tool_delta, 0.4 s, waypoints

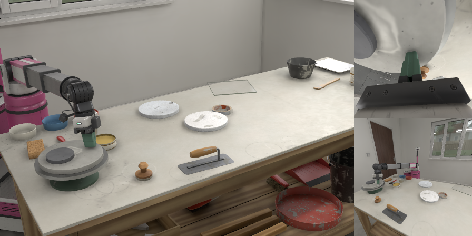R -332 708 1458, 9 98 -15, 28 12 95, 0. Camera 822, -2 39 92, 100 4 0

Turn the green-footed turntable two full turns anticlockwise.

R566504493500500500501
